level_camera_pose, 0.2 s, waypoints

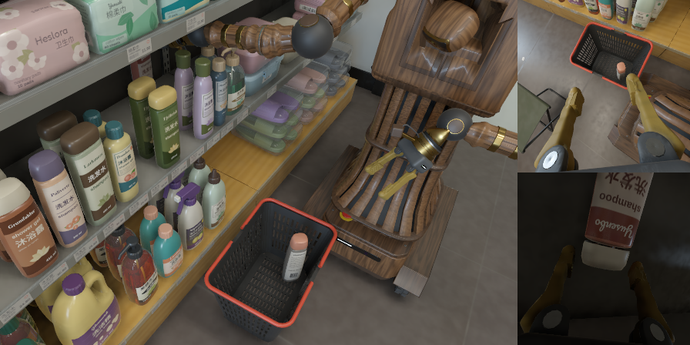R -295 512 1043, -90 29 33, -35 -2 -93, 87. L 351 659 687, -61 79 -11, -18 1 98, 71. Camera 1182, 6 69 72, 100 -9 0
R426628511410529533465498407087 L588665422439579489482501598071

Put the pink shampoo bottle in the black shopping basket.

R426632512413536533464500407087
